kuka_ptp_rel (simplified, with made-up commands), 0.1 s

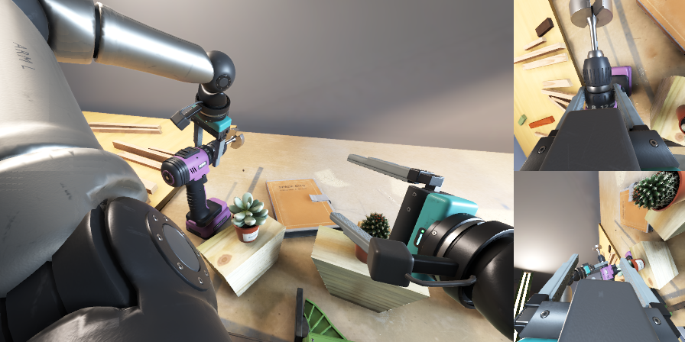R joints 59 11 -64 127 -142 55 -43, 306 233 286, 26 93 -25, -34 -15 -93, 80. L joints 26 126 -43 107 93 -71 25, 214 585 214, -4 41 -91, 43 -82 -38, 51. Torso joints 386. Camera 57 77 478, 44 73 -52, 86 -52 0

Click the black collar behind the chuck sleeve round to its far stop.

R: PTP_REL {A1 0.01, A2 -0.01, A3 0.00, A4 -0.06, A5 0.03, A6 -0.04, A7 -0.03}
L: PTP_REL {A1 -0.08, A2 -0.06, A3 0.12, A4 -0.06, A5 -0.07, A6 0.00, A7 0.06}
L: GRIP(72.2)
